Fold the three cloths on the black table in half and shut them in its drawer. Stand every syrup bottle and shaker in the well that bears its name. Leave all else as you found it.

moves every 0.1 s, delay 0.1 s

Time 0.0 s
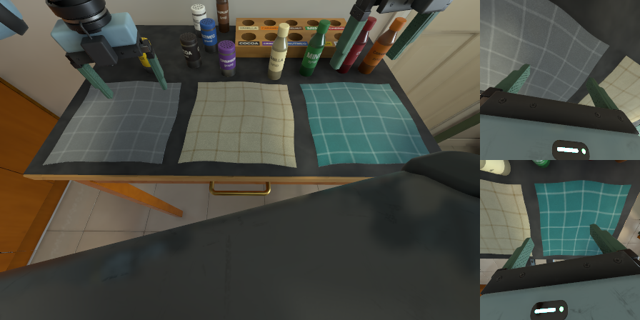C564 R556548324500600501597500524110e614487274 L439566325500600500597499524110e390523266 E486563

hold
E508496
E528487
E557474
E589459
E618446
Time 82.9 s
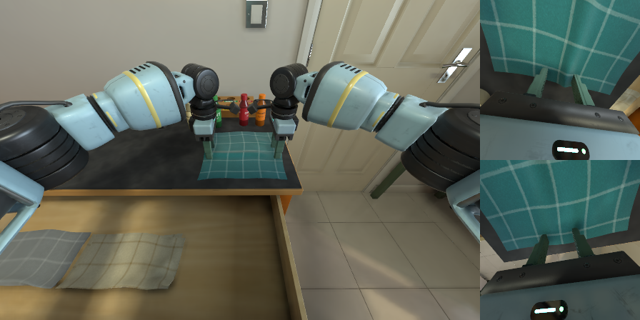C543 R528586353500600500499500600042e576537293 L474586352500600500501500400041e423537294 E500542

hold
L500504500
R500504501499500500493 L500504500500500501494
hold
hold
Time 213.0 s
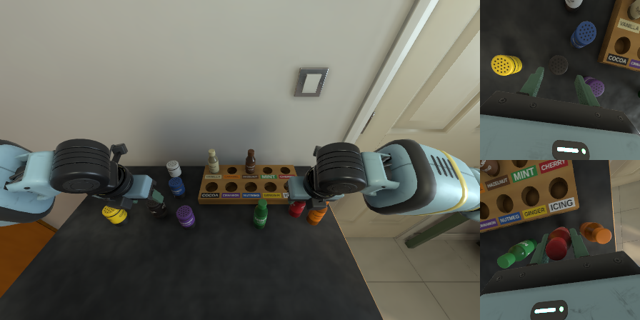C543 R541602317500594534600500499037e615559279 L432600316500594534600500500061e364550262 E500542

R500495524
R500499528
R501500529
R501500529
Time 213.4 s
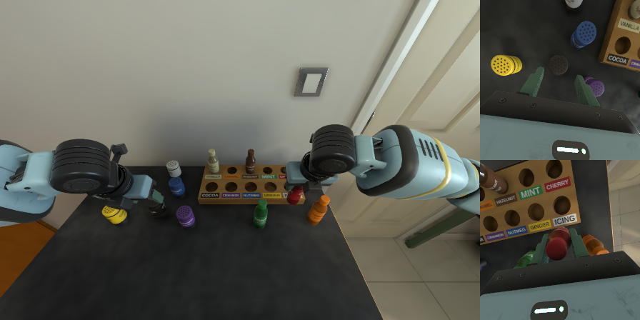C543 R541600327500594533600500499037e613557281 L432600316500594534600500500061e364550262 E500542

R501501529
R501501529e492497506
R501501529e491496507
R503501529 L500500500
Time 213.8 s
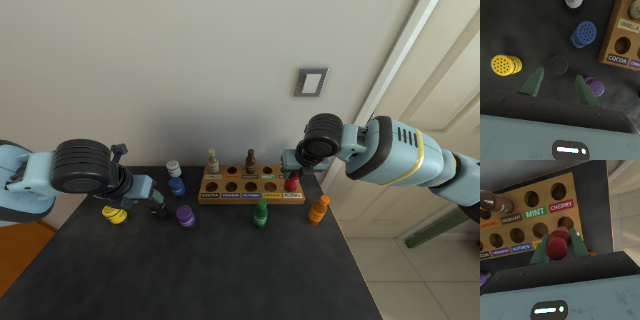C543 R542601340500594534600500499037e609557284 L432600316500594534600500500061e364551262 E500542

R503503528
R503501528
R503502528
R504502529
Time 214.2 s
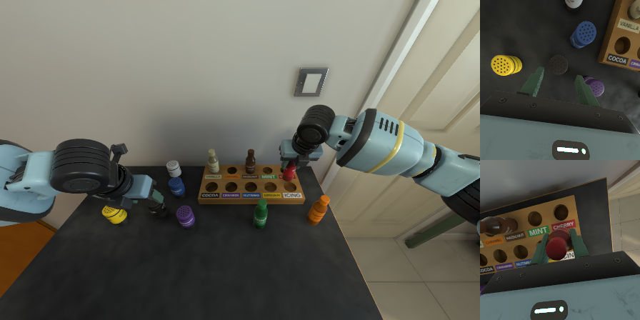C543 R543601352500594533600500499037e604557287 L432600316500594534600500500061e364550262 E500542

R503502528
R503501522
R502501514
R501500507
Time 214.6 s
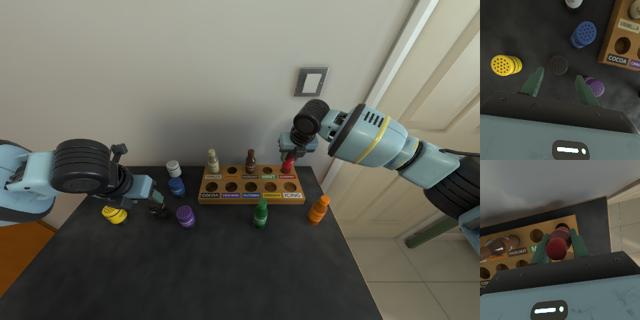C543 R545602363500594533600500499037e599557290 L432600316500594534600500500061e364550262 E500542

hold
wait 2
R500500500
R500502501
R500503501
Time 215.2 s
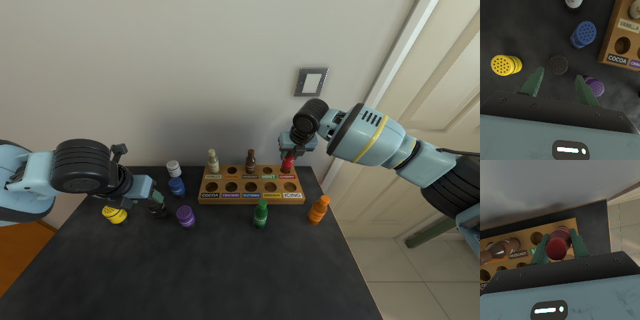C543 R545603364500594534600500499037e598557290 L432600316500594534600500500061e364550262 E500542

R500504500
R500504500
R500504500
R500503500e501498499
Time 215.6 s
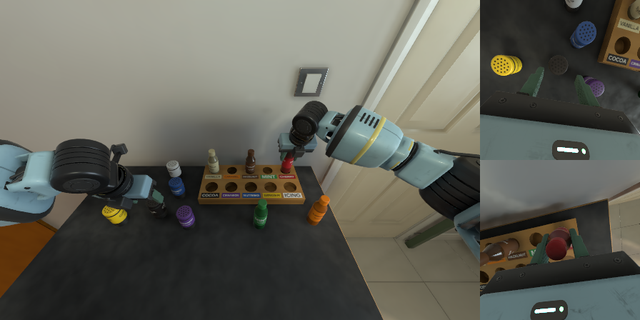C543 R545604364500594534600500499037e598558290 L432600316500594534600500500061e364550262 E500542

R500503500
R500502500
R500504500
R500504500
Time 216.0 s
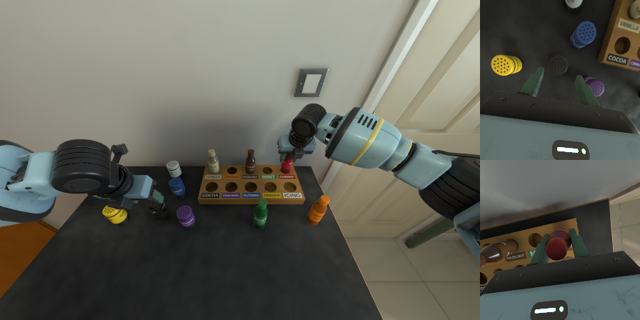C543 R545606365500594534600500499037e598559291 L432600316500594534600500500061e364550262 E500542

R500504500
R500504500
R500504500
R500504500
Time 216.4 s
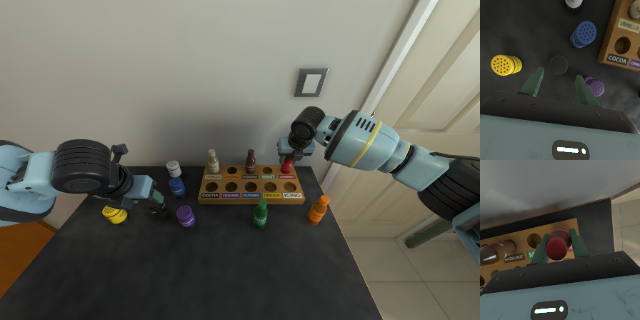C543 R545608365500594534600500499037e598560290 L432600316500594534600500500061e364550262 E500542

R500503500
R500503500
R500503500
R500503500
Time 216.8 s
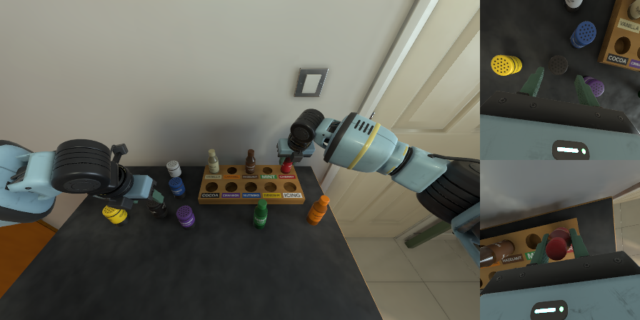C543 R545610365500594534600500499037e598560290 L432600316500594534600500500061e364550262 E500542

R500502500
R500503500
R500504500
R500500500
hold
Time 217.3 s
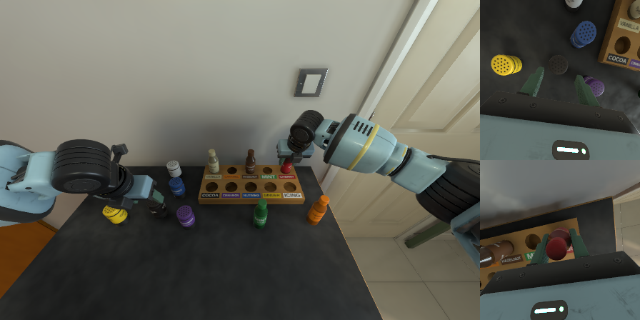C543 R545610365500594534600500499037e598561290 L432600316500594534600500500061e364550262 E500542

hold
hold
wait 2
R500500500500500500517
hold
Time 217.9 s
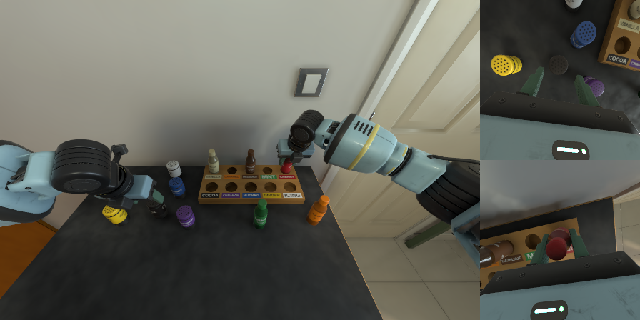C543 R545610365500594534600500499037e598561290 L432600316500594534600500500061e364550262 E500542

hold
hold
hold
hold
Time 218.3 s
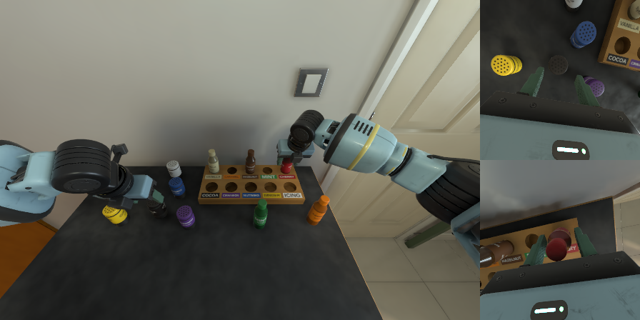C543 R545610365500594534600500499054e598561290 L432600316500594534600500500061e364550262 E500542

R500494498
R500487495
R500479490
R500475485
R500476479500499500500
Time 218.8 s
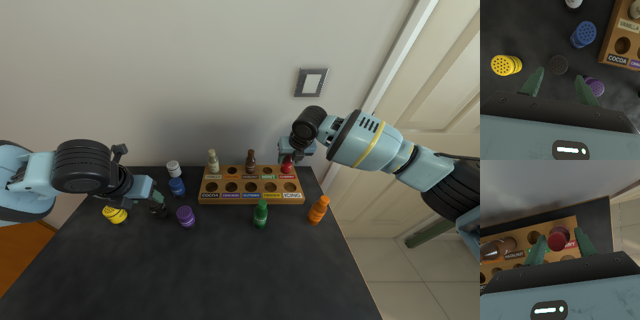C543 R545605362500594534600500499054e599559290 L432600316500594534600500500061e364550262 E500542

R500481474
R498486470
R496489469e512494493
R491492469e507494496
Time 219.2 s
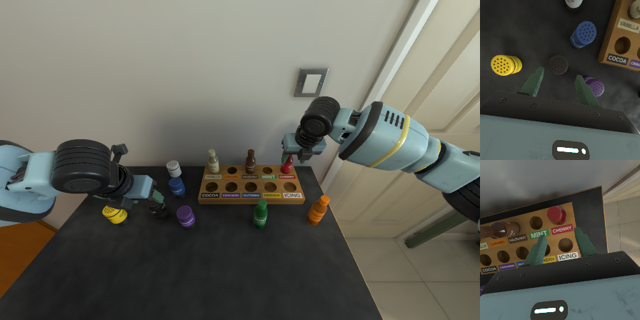C543 R544597352500594534600500500054e605556287 L432600316500594534600500499061e364550262 E500542

R485495470
R482497471
R480497472
R480497471
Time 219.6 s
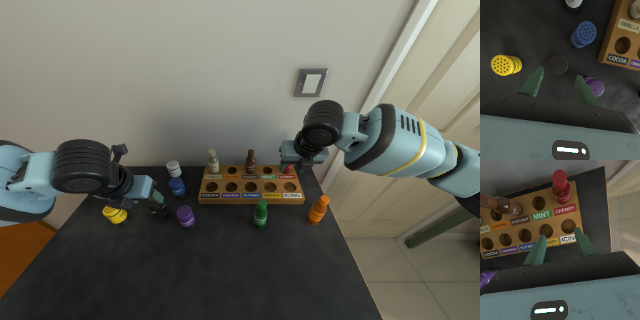C543 R538594339500594534600500500054e607555286 L432601316500594534600500500061e364550262 E500542

R480498471
R480497472
R480497472e488497507
R480497471e486496508
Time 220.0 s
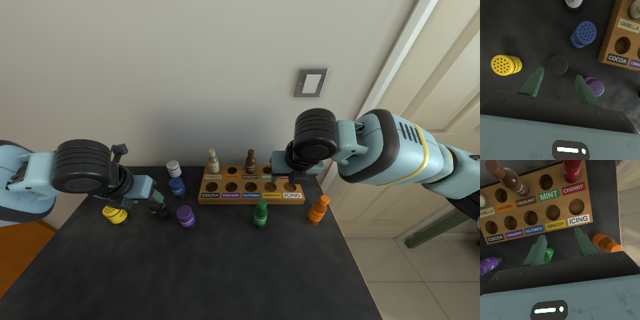C543 R530593326500594534600500499054e603555288 L432600316500594534600500500061e364550262 E500542

R480497471e486497508
R480497472
R480497473e482492509
R482501475e483487508
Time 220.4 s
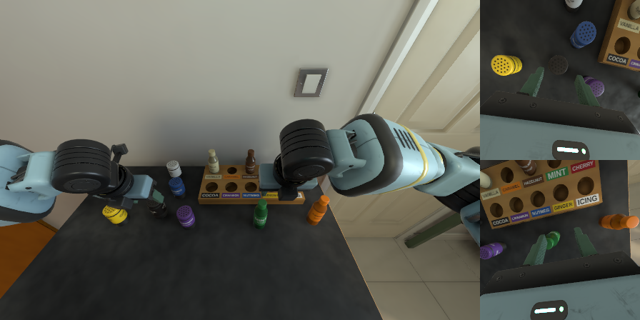C543 R521591314500594534600500500054e597554292 L432600316500594534600500500061e364550262 E500542

R484505480e484491507
R489514490
R494522500
R498521505
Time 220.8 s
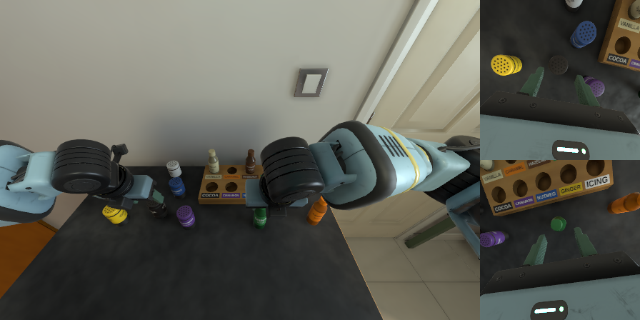C543 R514594306500594534600500500054e591551295 L432601316500594534600500500061e364550262 E500542

R500516505
R500508503
hold
R500500500
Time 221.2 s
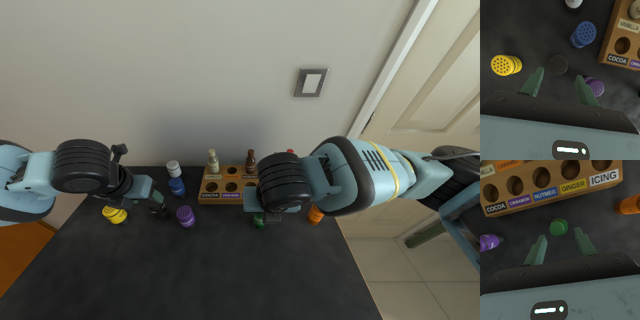C543 R514601307500594534600500499054e590555294 L432600316500594534600500500061e364550262 E500542

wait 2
R500503501
R500506502
R500510504
R499513505
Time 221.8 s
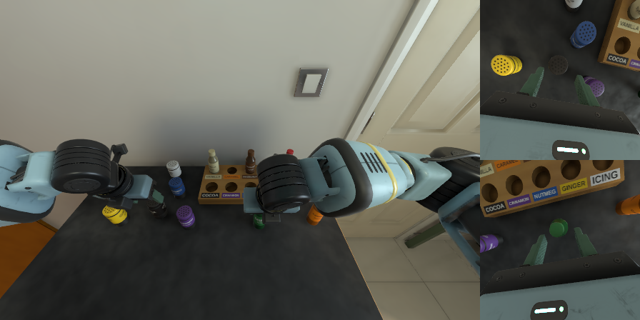C543 R514602308500594534600500500054e591556294 L432600316500594534600500500061e364550262 E500542

R499515506
R500516505
R500515505
R500514505500500499500
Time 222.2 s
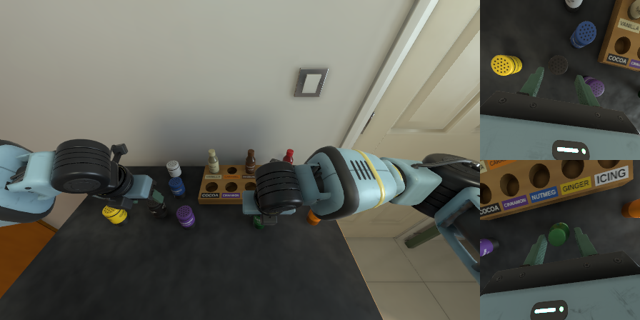C543 R513608310500594534600500500054e591560294 L432600316500594534600500500061e364550262 E500542

R500511505
R499508503
R499504501
hold
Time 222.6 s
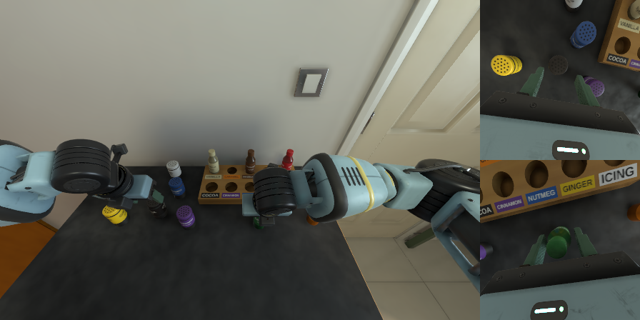C543 R513613312501594534600499500054e590562293 L432600316500594534600500500061e364550262 E500542

R500500500
hold
R500500500500500500495
hold
R500500500500500500495
R500500500500500500495
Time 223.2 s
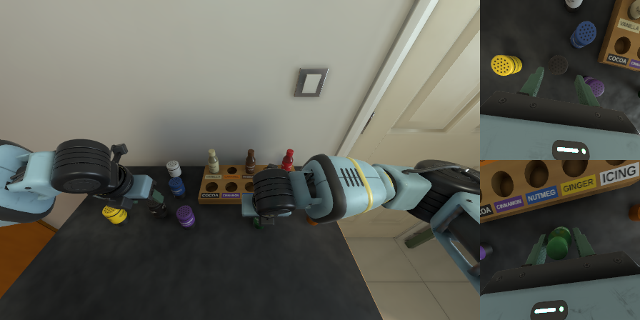C543 R513613312501594534600499500049e590562293 L432600316500594534600500500061e364550262 E500542

hold
R500500500500500500495
hold
R500500500500500500495
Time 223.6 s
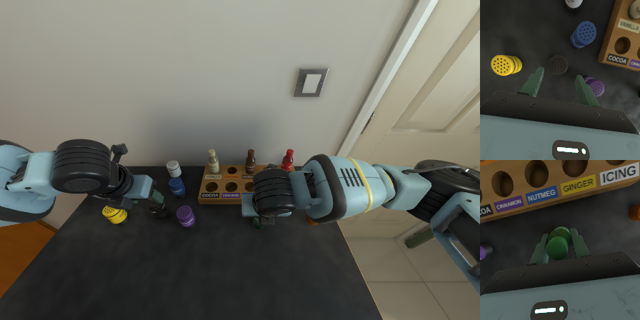C543 R513613312501594534600499500039e590562293 L432600316500594534600500500061e364550262 E500542

hold
R500500500500500500495
hold
R500500500500500500495
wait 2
R500494500e501493501
R500488500
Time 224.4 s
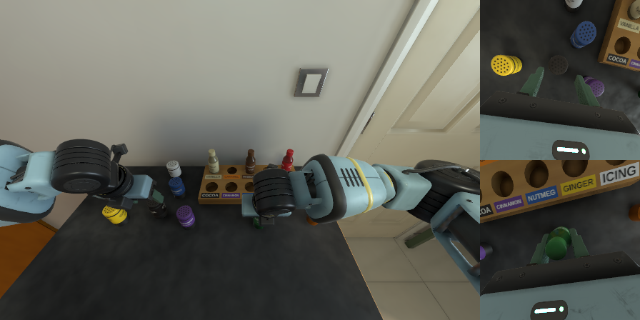C543 R513613312501594534600499500037e590562293 L432600316500594534600500500061e364550262 E500542

R500479500
R501474501500501501500
R503474504
R505479508
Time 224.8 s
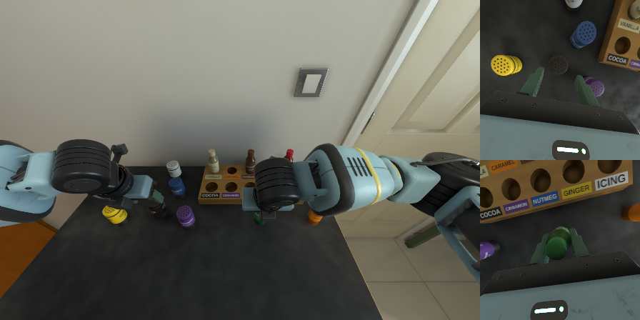C543 R513606312500594534600500499037e590558294 L432600316500594534600500500061e364550262 E500542

R509487514
R513493520
R515497524
R516498525e513495495
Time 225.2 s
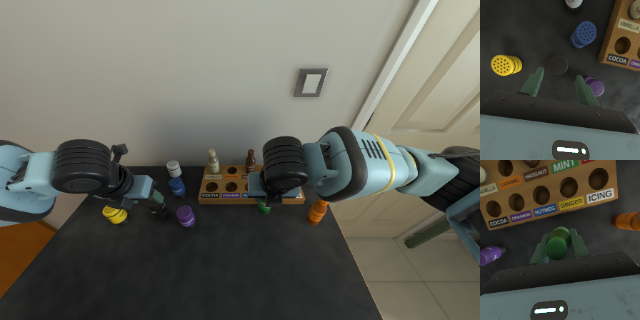C543 R517600318500594534600500499037e594555293 L432601316500594534600500500061e364550262 E500542

R514499525501500500500e510495496
R512499526
R509500527
R507501528
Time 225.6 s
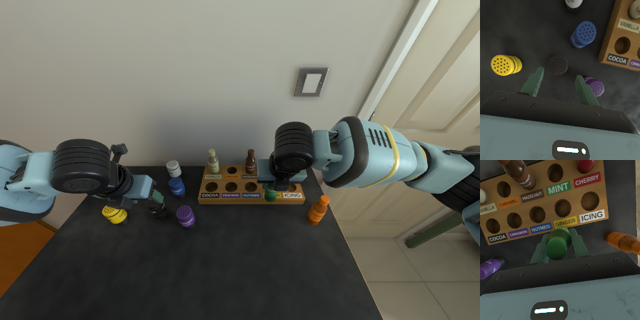C543 R523599329500594534600500499037e598553291 L432600316500594534600500500061e364550262 E500542

R504501528
R503501529
R503502529
R502502529e491498504
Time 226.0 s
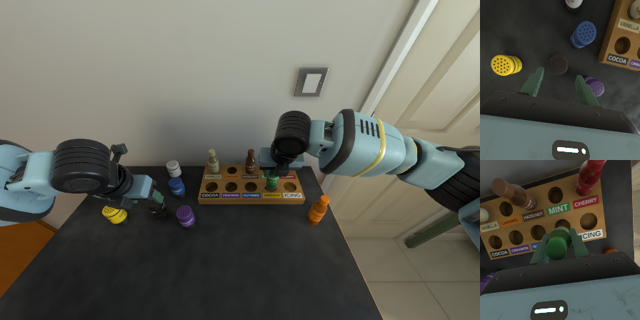C543 R526600341500594534600500499037e596554292 L432600316500594534600500500061e364550262 E500542

R502503529e490498504
R501503529e488499505
R500504528
R500503527
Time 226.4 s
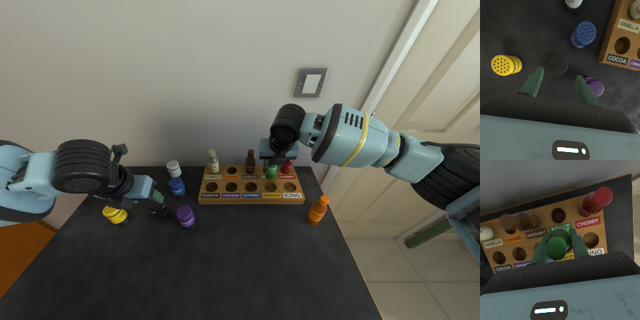C543 R527601354500594534600500499037e592554294 L432601316500594534600500500061e364550262 E500542

R500502522
R500502515
R500501507
hold
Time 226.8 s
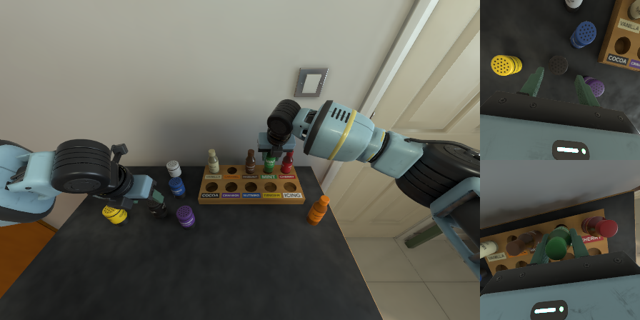C543 R527603363500594534600500499037e586554296 L432600316500594534600500500061e364550262 E500542

hold
hold
R499501501
R499503501
R499505500
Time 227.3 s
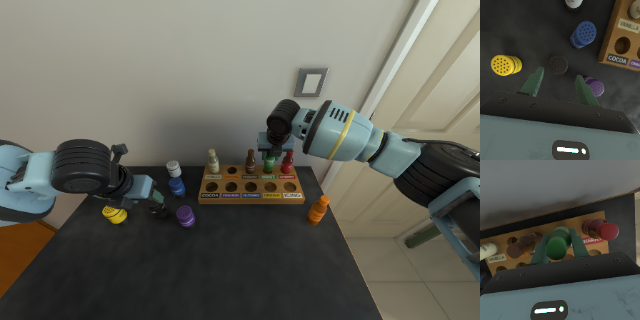C543 R527603364500594534600500499037e586554296 L432600316500594534600500500061e364550262 E500542

R500504500
R500503500
R500503500
R500503500
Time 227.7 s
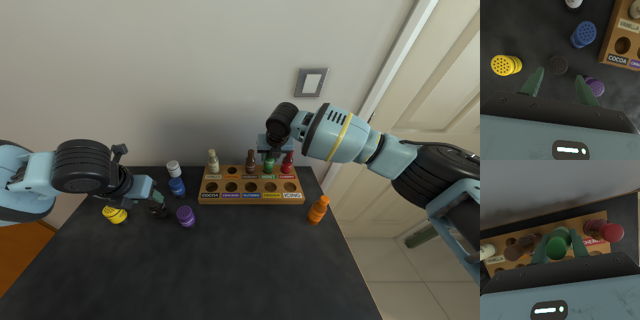C543 R527605364500594534600500499037e586555296 L432600316500594534600500500061e364550262 E500542

R500503500
R500504500
R500506500
R500505501
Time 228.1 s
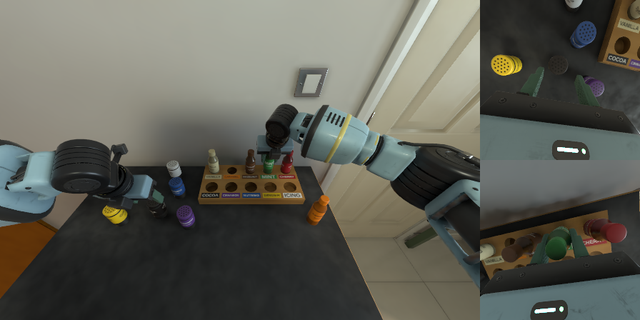C543 R526606364500594534600500499037e585556296 L432600316500594534600500500061e364550262 E500542

R500504500
R500504500
R500504500
R500503500
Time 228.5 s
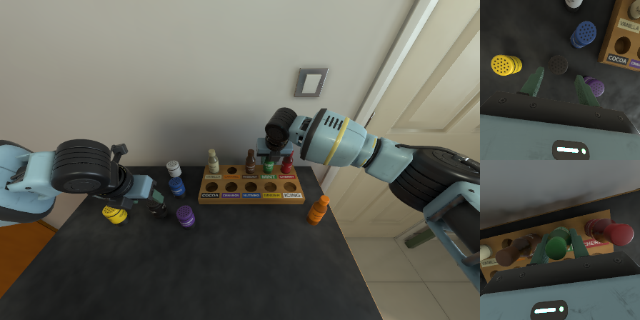C543 R526609364500594534600500499037e585558296 L432600316500594534600500500061e364550262 E500542

R500503500
R500503500
R500503500
R500502500
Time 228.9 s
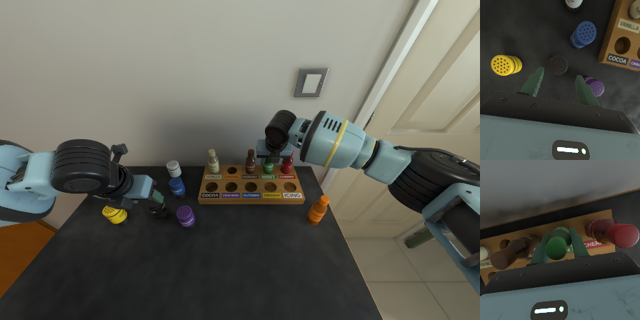C543 R527610364500594534600500499037e585558296 L432600316500594534600500500061e364550262 E500542

R500503500
R500504500
R500500500
hold
hold
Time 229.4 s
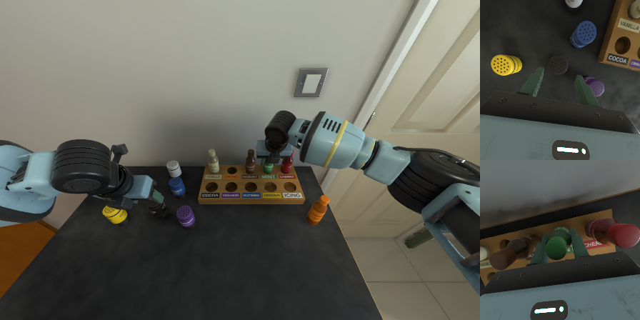C543 R526610364500594535600500499037e585559296 L432601316500594534600500500061e364550262 E500542

hold
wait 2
R500500500500500500515
hold
hold
